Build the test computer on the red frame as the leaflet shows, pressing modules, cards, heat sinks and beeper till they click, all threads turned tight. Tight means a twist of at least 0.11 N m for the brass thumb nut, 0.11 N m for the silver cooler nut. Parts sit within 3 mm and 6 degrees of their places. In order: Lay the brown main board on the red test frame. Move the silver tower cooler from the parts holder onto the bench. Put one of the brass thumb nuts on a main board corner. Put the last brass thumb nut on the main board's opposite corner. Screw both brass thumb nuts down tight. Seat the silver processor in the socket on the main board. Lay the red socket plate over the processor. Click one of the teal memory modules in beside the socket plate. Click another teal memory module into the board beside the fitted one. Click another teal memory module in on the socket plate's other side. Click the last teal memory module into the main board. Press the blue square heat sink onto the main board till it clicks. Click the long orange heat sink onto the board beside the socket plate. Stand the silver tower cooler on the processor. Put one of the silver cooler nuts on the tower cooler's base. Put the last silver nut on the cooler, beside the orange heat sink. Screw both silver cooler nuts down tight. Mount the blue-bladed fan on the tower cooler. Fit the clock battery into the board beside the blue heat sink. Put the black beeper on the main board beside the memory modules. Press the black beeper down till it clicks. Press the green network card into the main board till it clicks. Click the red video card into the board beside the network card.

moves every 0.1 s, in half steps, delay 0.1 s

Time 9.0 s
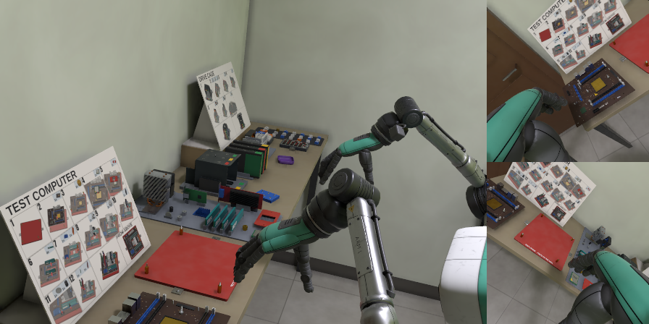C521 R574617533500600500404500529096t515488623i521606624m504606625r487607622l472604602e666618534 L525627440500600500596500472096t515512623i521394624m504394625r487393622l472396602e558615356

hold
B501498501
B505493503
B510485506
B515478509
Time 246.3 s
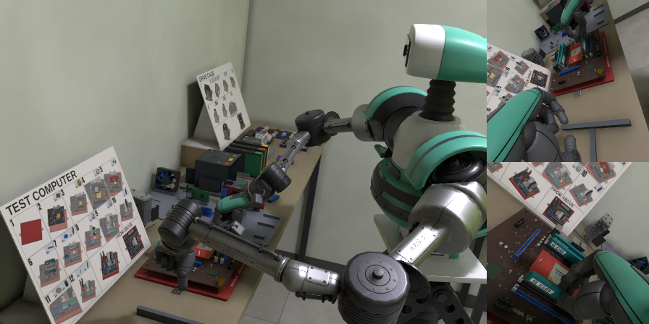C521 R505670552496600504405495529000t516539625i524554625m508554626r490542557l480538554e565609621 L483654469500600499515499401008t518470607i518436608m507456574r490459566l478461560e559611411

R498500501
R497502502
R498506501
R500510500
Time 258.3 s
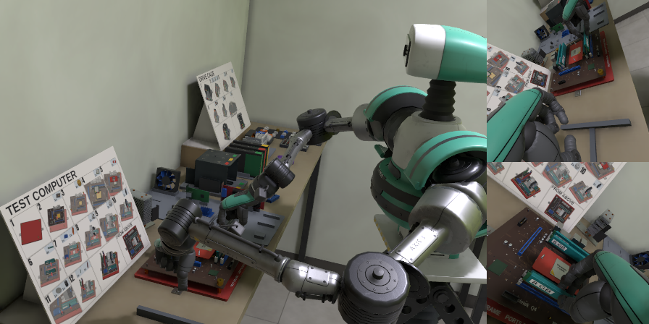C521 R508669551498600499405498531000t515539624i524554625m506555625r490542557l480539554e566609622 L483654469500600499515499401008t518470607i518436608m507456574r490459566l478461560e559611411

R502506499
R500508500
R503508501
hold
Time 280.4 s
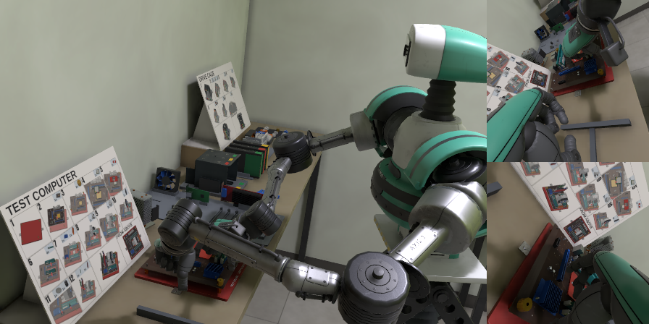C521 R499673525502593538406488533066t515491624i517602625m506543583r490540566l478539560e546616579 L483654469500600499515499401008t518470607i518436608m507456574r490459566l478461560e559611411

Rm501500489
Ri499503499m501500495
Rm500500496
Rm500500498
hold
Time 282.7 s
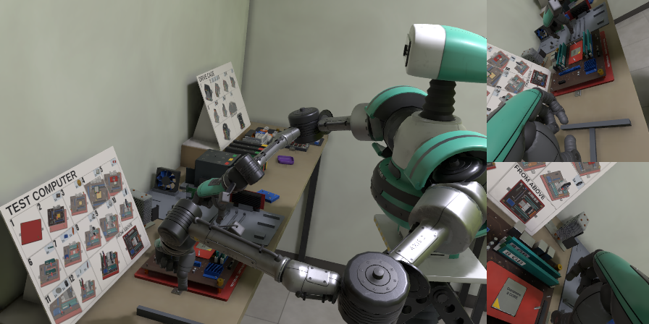C521 R490664577504596527409492541038t515511625i515584626m506544574r490540566l479539560e563604621 L483654469500600500515500401008t518470607i518436608m507456574r490459566l478461560e559610411

R480504623493506500500e553480553
R478502624493504500500e550480546
R478502624493504500500e548482538
R480502623493506500500e542484530
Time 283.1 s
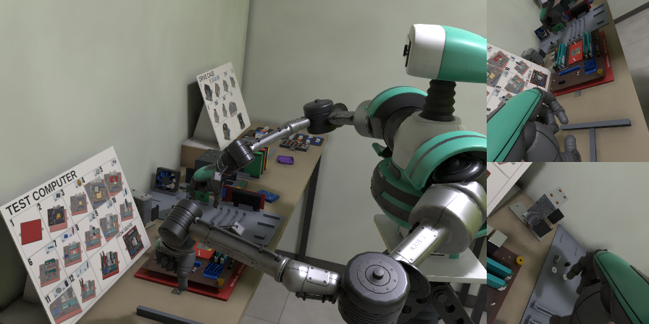C521 R486665601506597523411495545039t515510625i515584626m506544574r490540566l479539560e574600631 L483654469500600499515499401008t518470607i518436608m507456574r490459566l478461560e559611411

R481504622493506500500e535486522
R480502623493506500500e526488516
R478502624494506502500e520492511
R480506620494506502500e512494507
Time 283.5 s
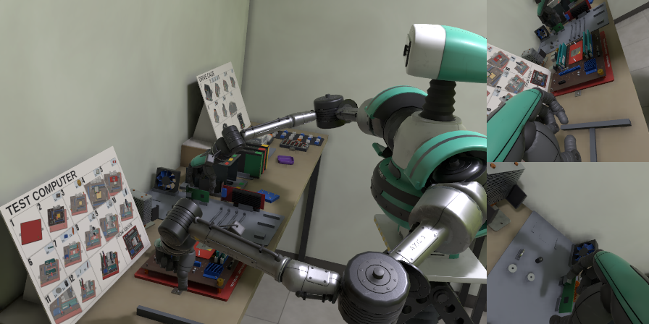C521 R481666631507598516413498549039t515510625i515584626m506544574r490540566l479539560e579598635 L483654469500600499515499401008t518470607i518436608m507456574r490459566l478461560e559611411

R485520602494504502500
R487532577496504501500
R491540540498502501500
R498540511
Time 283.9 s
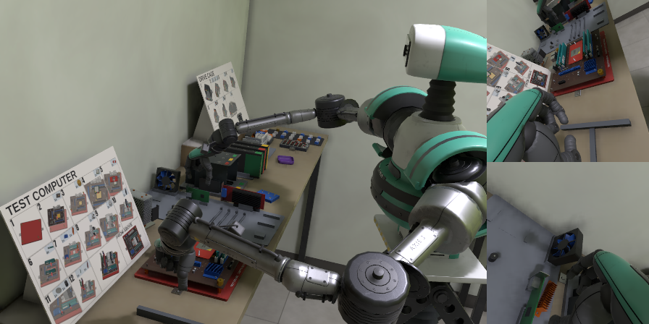C521 R479671648507599512414500552039t515510625i515584626m506544574r490540566l479539560e578599634 L483654469500600499515499401008t518470607i518436608m507456574r490459566l478461560e559611411

R501524497
R501508497
hold
hold
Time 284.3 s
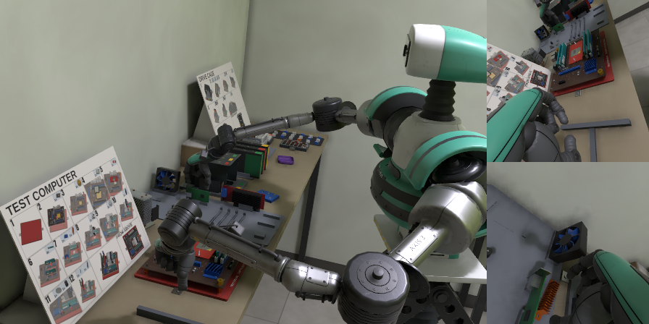C521 R479676648507599513414499551039t515510625i515584626m506544574r490540566l479539560e578601633 L483654469500600499515499401008t518470607i518436608m507456574r490459566l478461560e559611411

R499514498500502500500
R499528498500506500500
R499530498
R499524498
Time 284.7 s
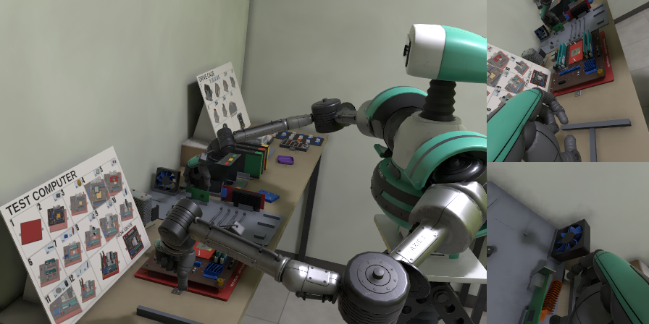C521 R478680648507599512416499554039t515510625i515584626m506544574r490540566l479539560e576603632 L483654469500600499515499401008t518470607i518436608m507456574r490459566l478461560e559611411

R500518500
R502512499
R502506499
hold
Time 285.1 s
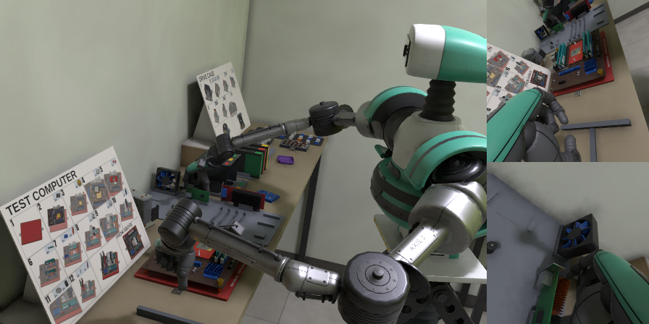C521 R478683647507599512416499554039t515510625i515584626m506544574r490540566l479539560e575604631 L483654469500600499515499401008t518470607i518436608m507456574r490459566l478461560e559611411

hold
hold
Rt500506500i500496500
hold
Rt500506500i500496500
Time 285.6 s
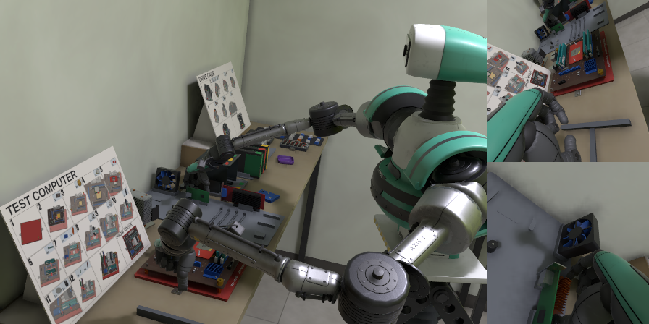C521 R478683647507599512416499554032t515515625i515581626m506544574r490540566l479539560e575604631 L483654469500600499515499401008t518470607i518436608m507456574r490459566l478461560e559611411

Rt500504500i500495500
Rt500498500
Rt501509499i501490499m500500499r500500499l500500499
Rt502522496i502479496m500500497r500500497l500500497
Rt502533491i503471492
R500496500m500500497r500500497l501500497
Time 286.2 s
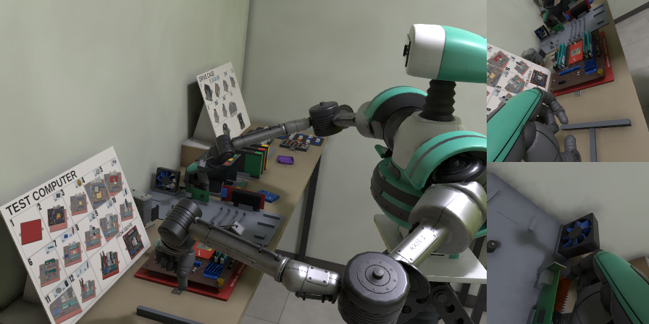C521 R478683647507599512416499554029t516516624i515577625m506544572r490540564l479539557e575604631 L483654469500600499515499401008t518470607i518436608m507456574r490459566l478461560e559611411

R500490500t502533491i503468491m500500497r500500497l501501498
R500480500i504468491m500500497l501501498
R500472500m500500497r500500497l500500498
R500476500
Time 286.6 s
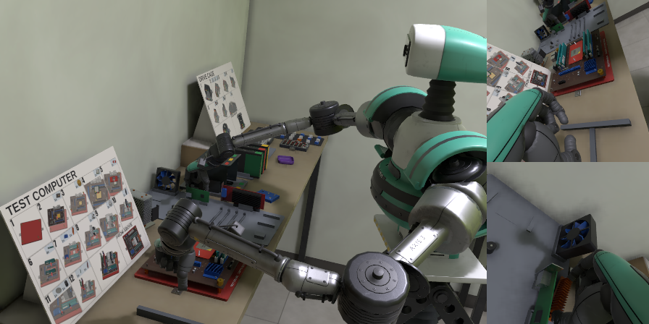C521 R478681648507599512416499554029t515517624i515577625m506544569r491540561l479540555e576602632 L483654469500600499515499401008t518470607i518436608m507456574r490459566l478461560e559611411

R500488500m500500497r500500497l500500498
hold
Rm500500497r499501498l500501498
hold
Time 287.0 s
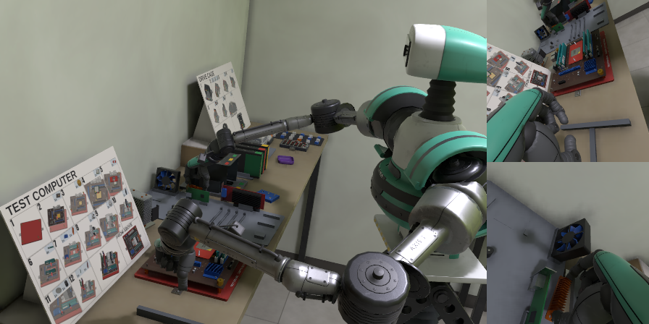C521 R478678648507599512416499554029t515517624i516577626m506544564r490541557l479540552e576602632 L483654469500600499515499401008t518470607i518436608m507456574r490459566l478461560e559611411

Rm500500498l502498502
Rl502498502
hold
Rl501499501
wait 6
R500480500
R502460499
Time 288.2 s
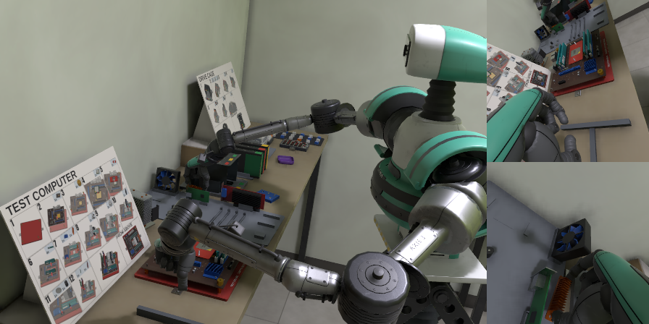C521 R478678647507599512416500554029t515517624i516577626m506544563r490541558l480538554e577602632 L483654469500600499515499401008t518470607i518436608m507456574r490459566l478461560e559611411

R505438487
R509428467500498500500
R519446432500494500500
R525474398502490499500e513486508
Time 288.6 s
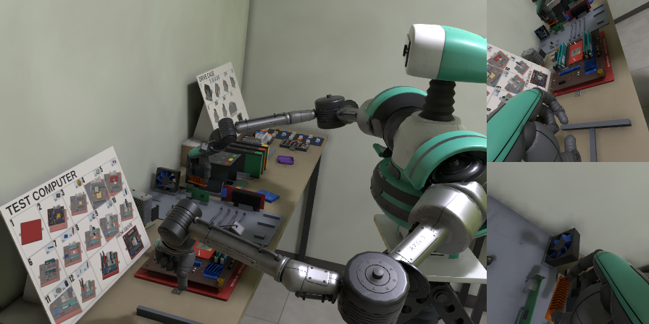C521 R480665643506599513415499553029t515517624i516577626m506544563r490541558l480538554e581597635 L483654469500600499515499401008t518470607i518436608m507456574r490459566l478461560e559611411

R529494383501490497500e501492502
R531498379501490497500
R531502379501490497500
R531502379501490497500
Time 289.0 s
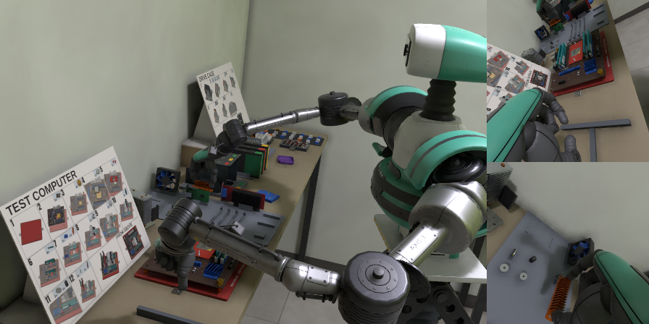C521 R487663614506599515411499545029t515517624i516577626m506544563r490541558l480538554e580597635 L483654469500600499515499401008t518470607i518436608m507456574r490459566l478461560e559610411

R531502379499490498500
R531502379500490500500e466512479
R530502380502490499500
R529504386501490497500
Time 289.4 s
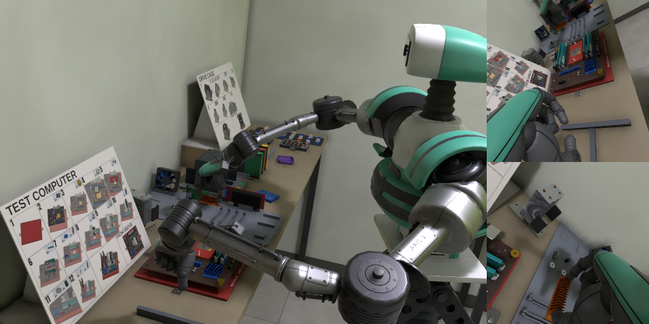C521 R493664589505599516408499539029t515517624i516577626m506544563r490541558l480538554e574600631 L483654469500600499515499401008t518470607i518436608m507456574r490459566l478461560e559611411

R526518403501492497500
R521532428500494500500
R512538460500496500500
R504538488
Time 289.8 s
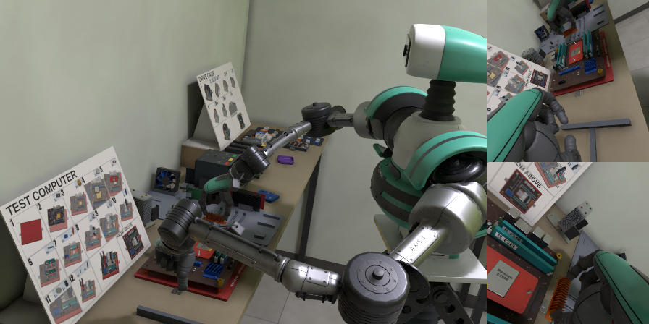C521 R497670572505599516406499534029t515517624i516577626m506544563r490541558l480538554e568606625 L483654469500600499515499401008t518470607i518436608m507456574r490459566l478461560e559611411

R500522500
hold
R500500500
hold
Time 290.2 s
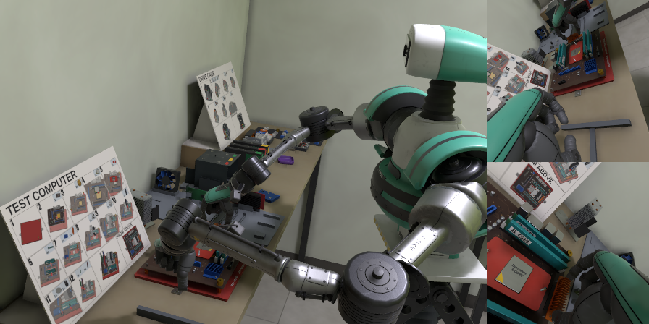C521 R497673572505599516406499534029t515517624i516577626m506544563r490541558l480538554e568607625 L483654469500600499515499401008t518470607i518436608m507456574r490459566l478461560e559611411

hold
R500502500498500501500
R501506502496500501500
R501508502e502496503
R499510503498500501500e500496500
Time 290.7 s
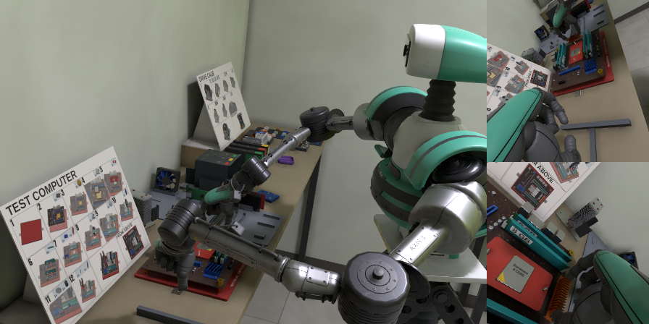C521 R497674573505599514406500534029t515517624i516577626m506544563r490541558l480538554e568607625 L483654469500600499515499401008t518470607i518436608m507456574r490459566l478461560e559611411

R500510500
R500510500
R500510500
R500510500
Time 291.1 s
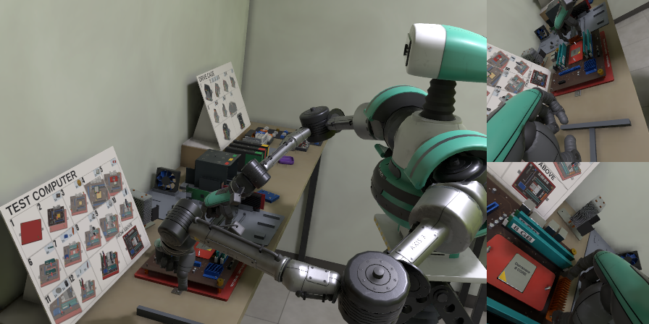C521 R497676573504599514406499534029t514517624i516577626m506544563r490541558l480538554e568607625 L483654469500600499515499401008t518470607i518436608m507456574r490459566l478461560e559610412

hold
R500500500
hold
R500500500
hold
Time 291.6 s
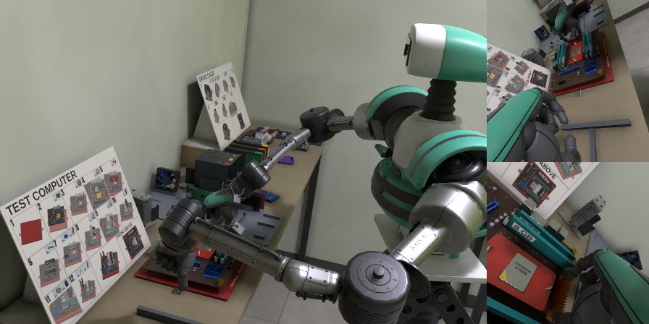C521 R497676573504599514406499534029t514517624i516577626m506544563r490541558l480538554e568607625 L483654469500600499515499401008t518470607i518436608m507456574r490459566l478461560e559610412

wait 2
R500504500
R502510499500502500500
R503514501
R501518502502500499500
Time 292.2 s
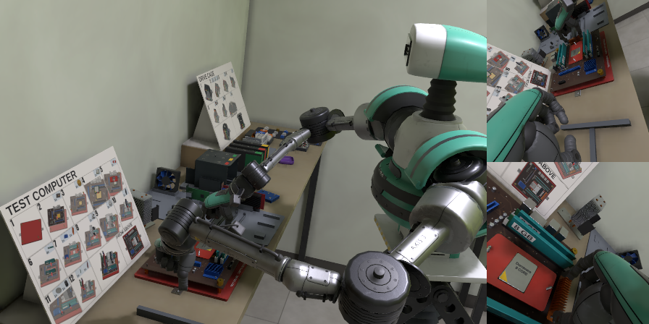C521 R497677573504599514406499535029t513517624i516577625m506544563r490541558l480538554e568608624 L484654469500600499515499401008t518470607i518436608m507456574r490459566l478461560e559610412

R501522502
R501524502
R501524502
R501522502
R503516501
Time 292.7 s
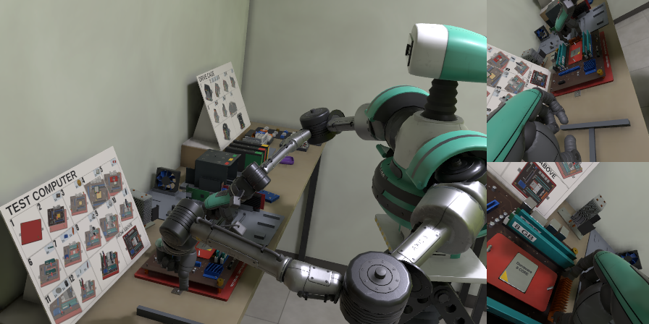C521 R497677572504599515406498535029t512517624i515577625m506544563r490541558l480538554e568608624 L484654469500600499515500401008t518470607i518436608m507456574r490459566l478461560e559610412

R504508502
R501502502
R503496501
hold
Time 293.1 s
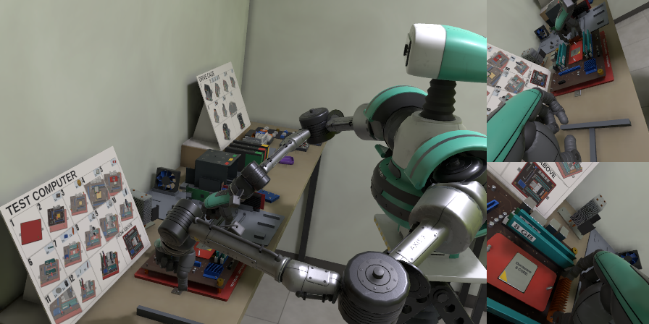C521 R497677573504599515406499535029t514517624i516577625m506544563r490541558l480538554e568608624 L483654469500600499515499401008t518470607i518436608m507456574r490459566l478461560e559610411

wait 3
Rt503525494i502476494l500500501
Rt501509499i501492499l500500501
Rt500499500i500501500l501500500
R500498500i500501500l501500500
R500498500t500498500i500501500
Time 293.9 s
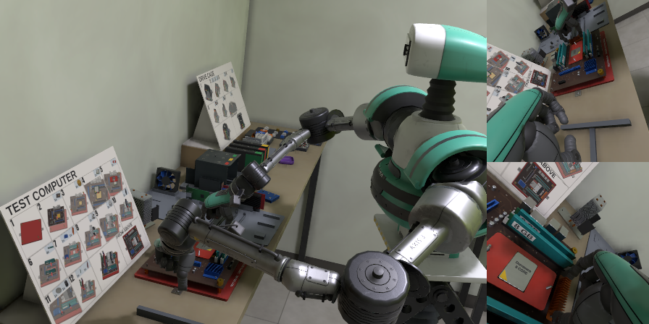C521 R497677573505599515406499535032t514515624i517580625m506544563r490541558l479538554e568608624 L483654469500600499515499401008t518470607i518436608m507456574r490459566l478461560e559610411

Rt500498500i500501500
Rt500493500i500504500m500500502r500500501l500500501
Rt501495500i499505500m500499506r500500503l500501503
Rt501497500i499503500m500499507r500499503l500500503
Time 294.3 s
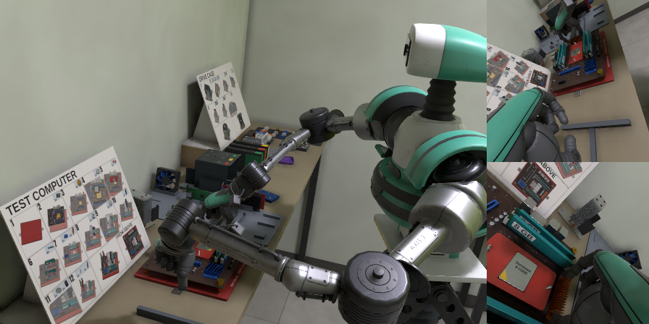C521 R497677573505599515406499535039t514510624i516584626m506543566r490541559l479538555e568608624 L483654469500600499515499401008t518470607i518436608m507456574r490459566l478461560e559610411

Rt501500500i499499500m500500506
Rm500501505r500500502l500500502
Rt500501500r500500502
R500498500t500501500r500500502
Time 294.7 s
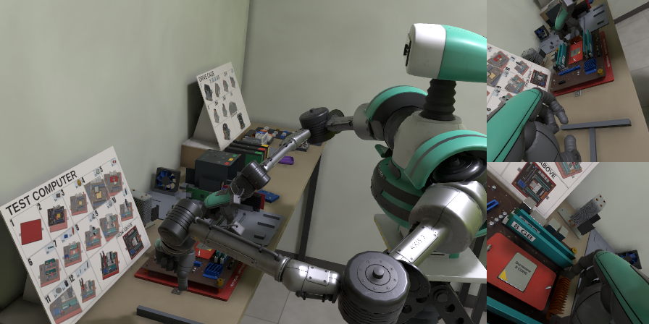C521 R497677573505599515406499535038t515510624i515583626m506544573r490540562l478538558e568608624 L483654469500600499515499401008t518470607i518436608m507456574r490459566l478461560e559610412

R500490500m500500501r500500502l501501501
R500480500r500500502
R500470500r500500502l500501501
R502466499r500500502
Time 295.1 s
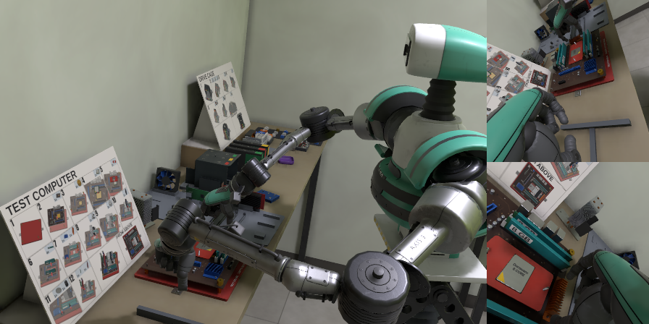C521 R497672573505599515406499535038t515511624i515583626m506543574r490540565l479539559e568607625 L483654469500600499515499401008t518470607i518436608m507456574r490459566l478461560e559610412

R500476500
hold
hold
hold
Rt500499500i500501500m500500501
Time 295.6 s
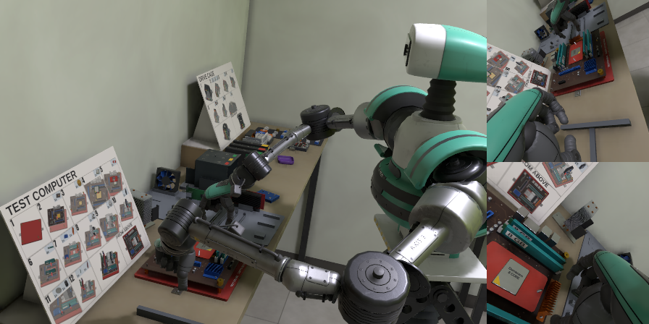C521 R497670573505599515406499535038t515511624i515583626m506543574r490540566l478539560e568606625 L483654469500600499515499401008t518470607i518436608m507456574r490459566l478461560e559610412

Rt500495501i501507501m499501512
Rt500487501i505513501m498514535
Rt500481499i506518499m499537546
Rt501483498i506513499m501557536
Ri504509498m502547516
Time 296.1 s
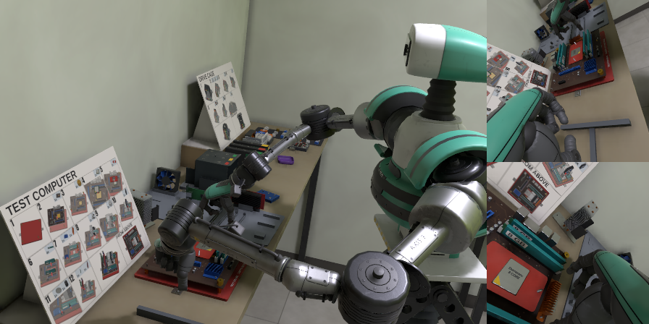C521 R497670573505599515406499535083t515492624i521602625m505578623r490540566l478539560e568606625 L483654469500600499515499401008t518470607i518436608m507456574r490459566l478461560e559610412

Rt500496499m501528502
hold
Rm500504499
R496496505500496500500t500505501i500495500m500494500
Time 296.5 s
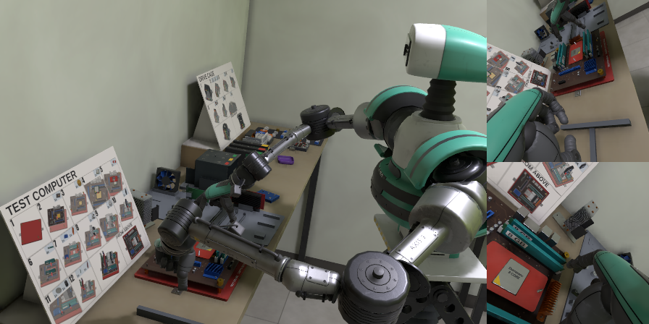C521 R497670573505599515406499535096t515488623i523603625m506606625r490540566l478539560e568606625 L483654469500600499515499401008t518470607i518436608m507456574r490459566l478461560e559610412

R486492512500488500500t500511501i500490500m500488500
R471486522503478501500t500512501i500491500m500488500
R456480535506466501500t500513500i501495498m500488500
R444474543507458500500t500512500i501493499m500488500
